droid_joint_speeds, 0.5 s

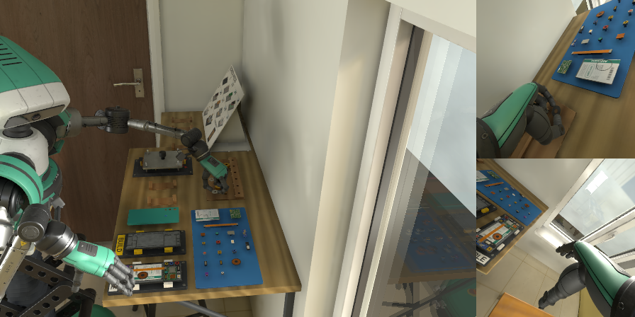R joints -4 46 61 135 72 -110 5, 322 -435 1029, 0 0 -100, 100 0 0, 96, tips 15 -12 123, 21 106 124, 4 106 125, -13 107 122, -28 104 102. L joints 77 44 -71 85 72 -55 4, 627 154 871, 1 -1 -100, -83 56 -1, 9, tips 18 -30 106, 18 -64 108, 6 -44 65, -10 -42 58, -21 -41 52. Torso joints 219. Base. Camera 507 -1190 1761, 13 87 -48, 99 -13 3

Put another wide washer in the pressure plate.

[-0.01, -0.01, -0.01, 0.00, -0.01, 0.01, 0.00, 0.00, 0.000, 0.000, 0.000, 0.000, 0.000, 0.000, 0.000, 0.000, 0.000, 0.000, 0.000, 0.000, 0.000, 0.000, 0.000, 0.16, 0.27, 0.20, 0.07, 0.55, -0.33, -0.64, 1.00, 0.000, 0.000, 0.000, 0.000, 0.000, 0.000, 0.000, 0.000, 0.000, 0.000, 0.000, 0.000, 0.000, 0.000, 0.000, 0.003, 0.000, 0.000, 0.000]
